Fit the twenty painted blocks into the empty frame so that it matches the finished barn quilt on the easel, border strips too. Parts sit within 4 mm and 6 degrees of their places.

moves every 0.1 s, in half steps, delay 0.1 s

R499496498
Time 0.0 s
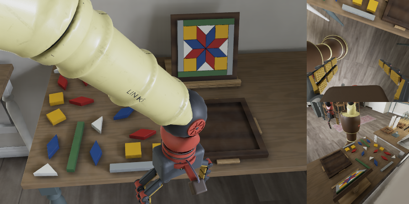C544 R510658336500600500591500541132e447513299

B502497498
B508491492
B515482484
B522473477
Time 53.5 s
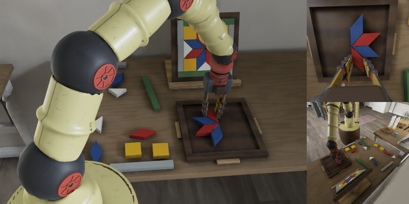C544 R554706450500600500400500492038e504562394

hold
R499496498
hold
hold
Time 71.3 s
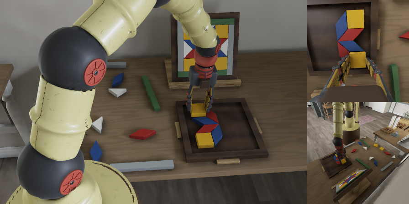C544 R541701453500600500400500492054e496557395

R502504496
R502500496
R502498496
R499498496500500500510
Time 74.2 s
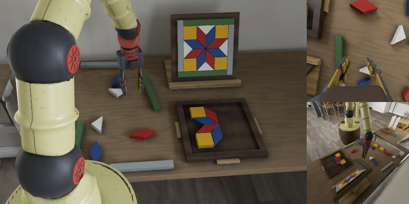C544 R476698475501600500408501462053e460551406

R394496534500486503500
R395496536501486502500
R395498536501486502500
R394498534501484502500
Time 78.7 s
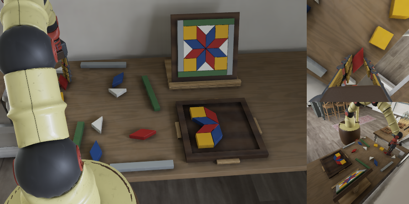C544 R397710504500600500429500429038e421574424

R503480497
R503462497
R505446496
R511444491
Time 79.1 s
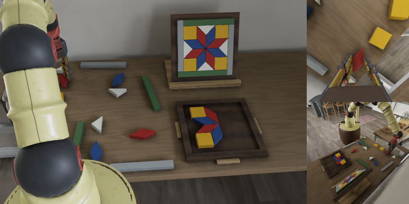C544 R397706504499600500429500429038e421572422

R531452485
R552466476
R575482465499498498500
R590490458
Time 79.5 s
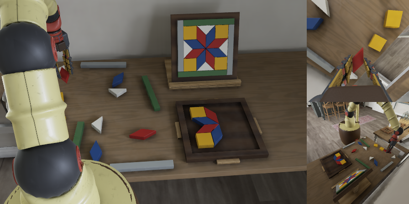C544 R403697501499600500429500429038e425564418

R598496452
R599496454500498500500
R600496452
R599496454
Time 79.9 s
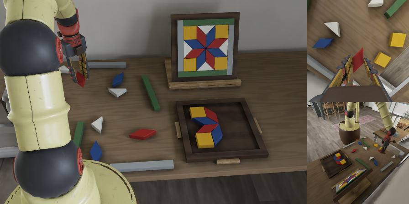C544 R423696492500600501430500428038e435556413

R598498452
R599498454499498498500
R600496452
R599496454
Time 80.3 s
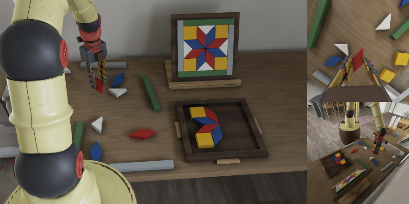C544 R441696483499600501431500428038e446551407

R599496454
R598498452
R598498452499498498500
R599498454
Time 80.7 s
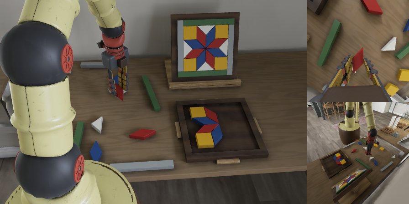C544 R465696472499600500431500428038e457548402

R597496455
R596496453
R596496453500498497500
R598498452
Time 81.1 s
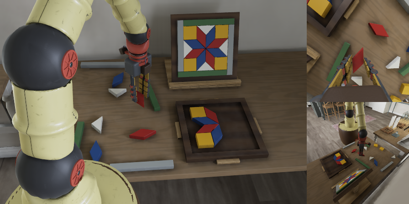C544 R487696463499600500432500427038e467546397

R598498452
R596496453
R594496455499498498500
R596496453
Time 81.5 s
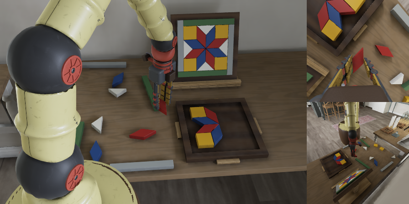C544 R508696453500600500432500426038e478546392

R596498453
R596498453
R597496455500498497500
R597496455
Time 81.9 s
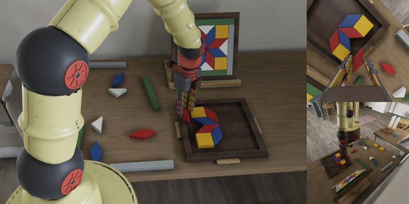C544 R526696444499600500433500426038e488547387

R596500453
R594504455
R593506456499498498500
R587506458
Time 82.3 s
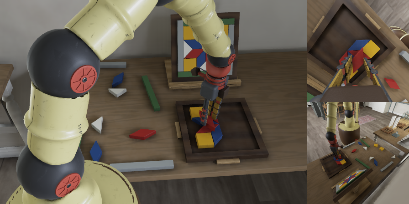C544 R548697434500600501434500425038e499550383

R570504466
R552502476
R529500485
R514498492
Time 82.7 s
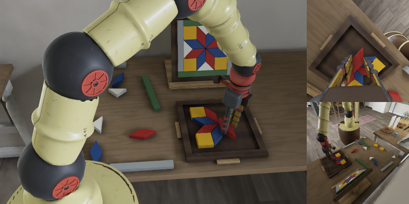C544 R566699426499600500434500425038e508554380

hold
hold
hold
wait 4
R495496497
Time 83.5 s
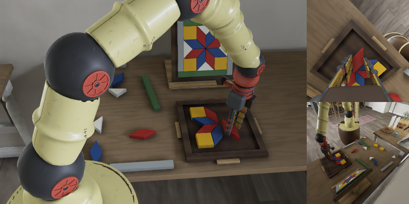C544 R568699425500600500434500425038e509555380

R493496498
hold
hold
hold
hold
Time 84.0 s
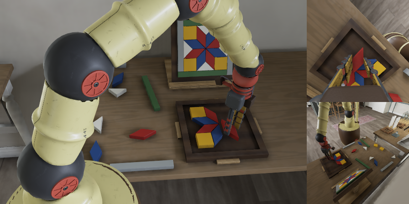C544 R567699425500600500434500425038e509555380

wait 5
R496502498
R496510498
R497520500502498499500
R499526498
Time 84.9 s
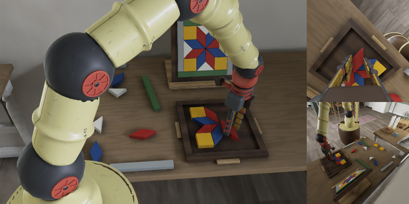C544 R567700425500600500434500425038e509555380

R499522498
R497514497
R496504498
R493500498
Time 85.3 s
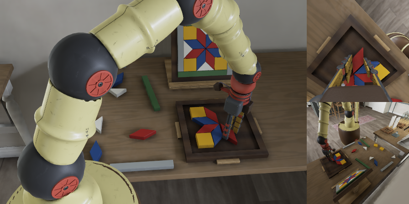C544 R567706425500600500435501424038e511558381

R493498498
R495500497500500500510
R497500497498500501506
hold
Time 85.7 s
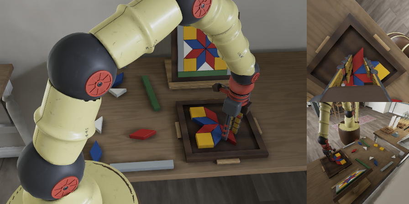C544 R566706425501600500435501424038e510558382

hold
hold
R499496498
hold
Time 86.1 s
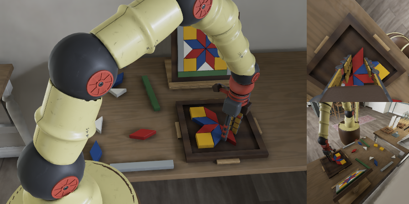C544 R566707425500600499435500424044e511559382

hold
hold
R499486498
R495476497
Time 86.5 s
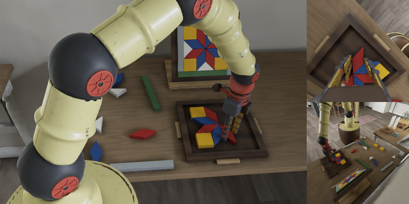C544 R566707425500600500435500424044e511559382

R483466495502502499500
R468464492500504500509
R446468490500506500500
R422480486500506500500
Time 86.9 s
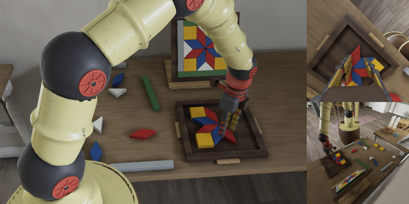C544 R562700424501600500434500425044e507554380

R405488484500508500500
R399492484501508502500
R395496482500508503500
R395498482498510501500
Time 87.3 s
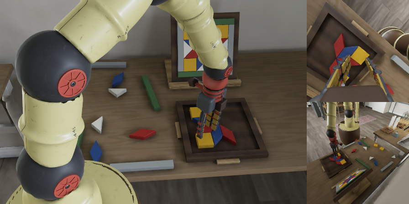C544 R542698421501600501429501429053e496546377

R395498482498510501500
R397498483501508502500
R397498480501508502500
R397496480500508503500
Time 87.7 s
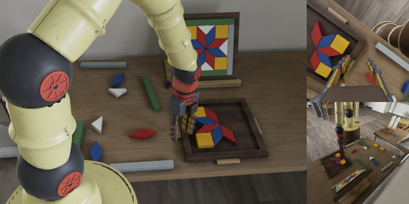C544 R522699418501600500425501434053e484541375

R395496482500508503500
R397498483500510503500
R395498482500510503500
R395498482501508502500
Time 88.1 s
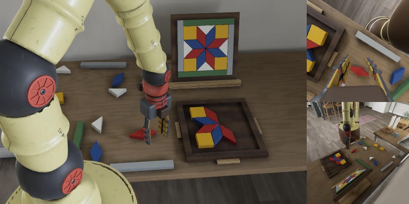C544 R497699414501600500420501440053e473536373

R395496482501508502500
R395498482500508503500
R397500483500510503500
R397502483500510503500
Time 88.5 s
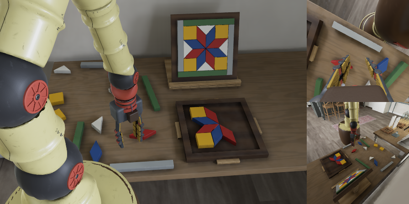C544 R475699410501600500417501445053e461534370

R399502484500508503500
R408504484500508503500
R423504488500508503500
R443502490501506504500
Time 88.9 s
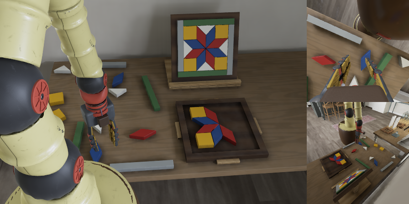C544 R454700407502600500413501450053e451533369

R467500494
R485498497
R496498501500502503500
hold
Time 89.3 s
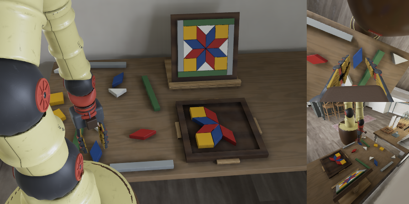C544 R447700406501600500412501452053e447533369

hold
hold
hold
hold
hold
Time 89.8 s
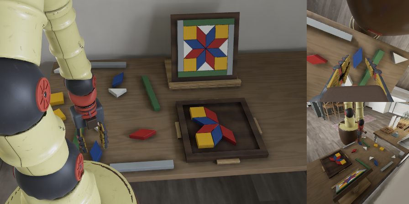C544 R447700406500600500412500453053e447533369

R504498499
hold
hold
hold
R500512500
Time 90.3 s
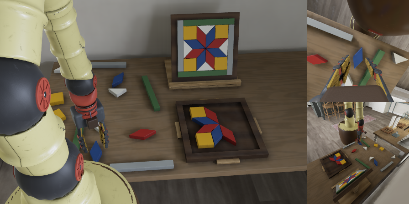C544 R448700406500600500412500453053e447533370

R500526503
R500534503
R501532502
R502522499
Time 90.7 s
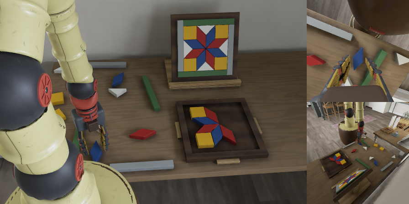C544 R447704407500600500412500453053e447536375

R500510497
hold
hold
hold
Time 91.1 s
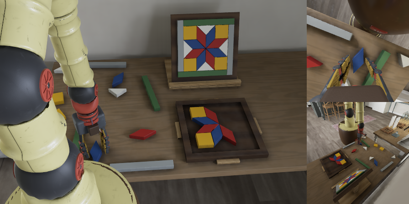C544 R447709407500600500412500453053e447539378

R502498499500500500479
hold
hold
hold
hold
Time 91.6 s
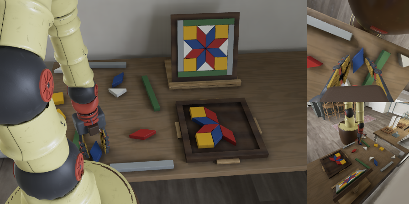C544 R447709407500600500412500453053e447539378

hold
hold
hold
hold
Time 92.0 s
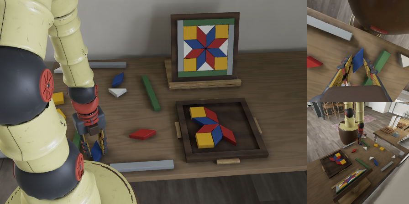C544 R447709407500600500412500453039e447539378

R502496499500500500492
R502488499
R502474499
R503460497
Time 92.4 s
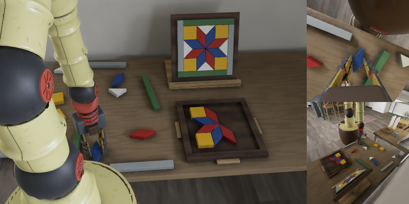C544 R447708407500600500412500453038e447538378

R507448499500498500500
R522450502500494500504
R543460509500488500500
R568476514500482500500
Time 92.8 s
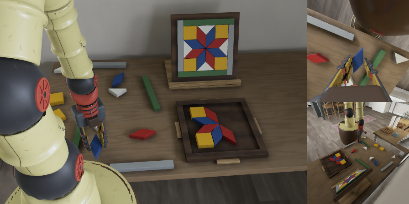C544 R449699407500600500413500451038e448532369

R589488518499476498500
R602496518499474498500
R609498520500474497500
R609498520500474497500
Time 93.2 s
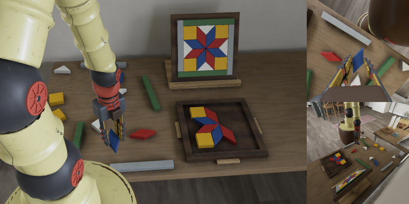C544 R466696411499600500422499437038e456532368

R609498520500472497500
R608498519500472497500
R606498520500474497500
R606498520500474497500
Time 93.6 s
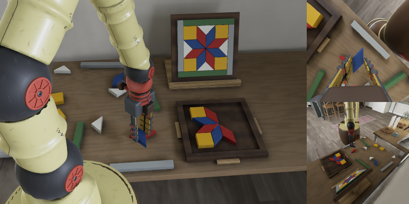C544 R489696416499600500436499423038e468534372

R606498520500472497500
R606498520500472497500
R607498521500474497500
R606498520500474497500
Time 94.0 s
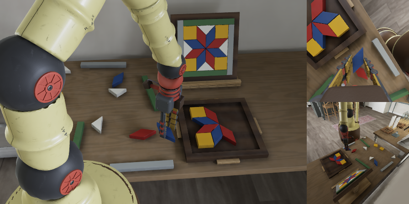C544 R512696421499600500453500412038e479538375

R603498520500472497500
R604496521500472497500
R604496521500474497500
R604500521500474497500
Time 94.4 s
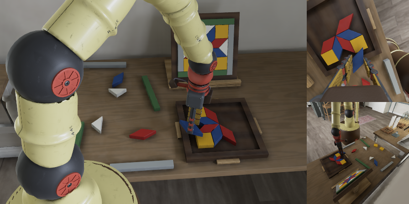C544 R532696425499600500469500405038e491544379

R603504520500474497500
R602506518500474497500
R598506519502474496500
R585504516503476497500
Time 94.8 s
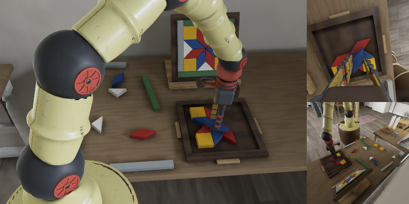C544 R555697430499600499488499401038e504552382

R566504511502478499500
R545500508500484497500
R522498505500492497500
R507496502
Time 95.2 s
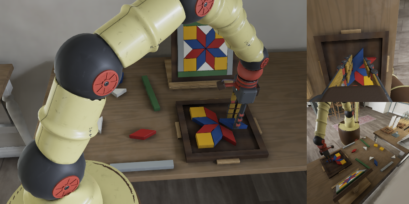C544 R573699433499600500506500400038e512559384

hold
hold
hold
hold
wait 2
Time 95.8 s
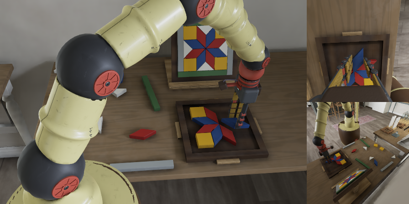C544 R574699434500600500507500400038e512560384

hold
R497496497
R496494495
hold
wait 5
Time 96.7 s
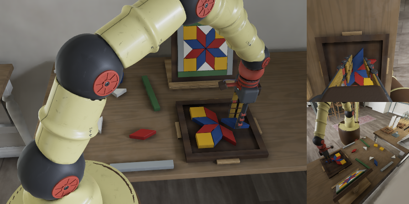C544 R574699434500600500507500400038e512559384

hold
R497502500
R496510501
R497522500
R499528498
R497524497
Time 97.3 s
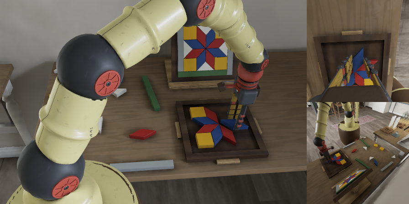C544 R574702434500600500507500400038e513561385

R497514497
R493504495
R493498495
R495498497
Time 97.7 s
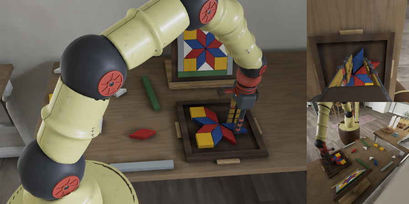C544 R573706434500600500507500400038e514563386

R497500497500500500510
R499500498500500500506
hold
hold
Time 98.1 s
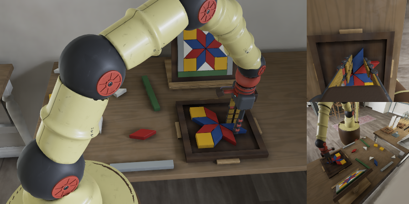C544 R573706433501600500507500400038e514563386

hold
R497494497
hold
hold
